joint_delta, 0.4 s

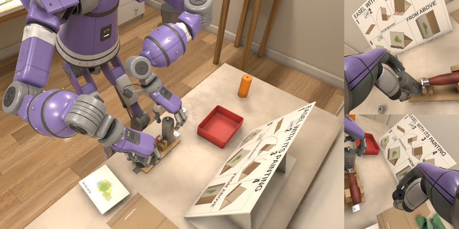R joints 66 45 -21 89 71 -83 -26, 559 -278 183, 0 0 -100, 72 70 0, 26, tips 16 25 124, 24 65 125, 6 66 125, -10 43 56. L joints 110 -1 -106 93 53 -94 123, 473 -87 111, 0 1 -100, -92 -40 0, 51, tips 15 -13 125, 24 -79 125, 6 -79 125, -10 -40 67. Torso joints 452. Base. Camera 887 -520 803, -46 50 -74, 72 69 2

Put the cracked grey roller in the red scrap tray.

R498499499498499502498485t501513497i499492498m500494498r500499501 L497499493497498507503488t500494500i500507500m500508500r500500500 T501
